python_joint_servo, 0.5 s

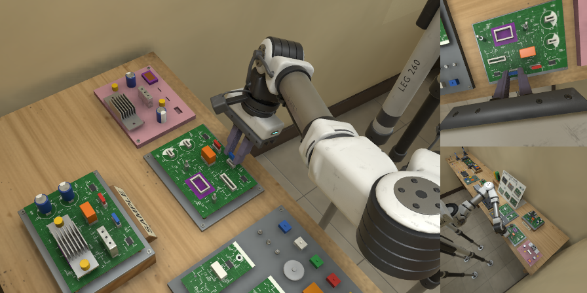R joints -16 100 99 136 105 85 -120, 516 -263 49, 31 -2 -95, -4 -100 0, 18. Torso joints 599. Base. Camera 902 83 758, -42 -42 -80, -77 64 7
arm.servo_j([-0.271, 1.750, 1.731, 2.381, 1.841, 1.480, -2.100])
arm.gripper.move(0.018)
torso.move(0.599)
base.move(0.000, 0.000, 0.000)

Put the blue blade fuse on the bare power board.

arm.servo_j([-0.264, 1.732, 1.771, 2.373, 1.877, 1.468, -2.105])
arm.gripper.move(0.008)
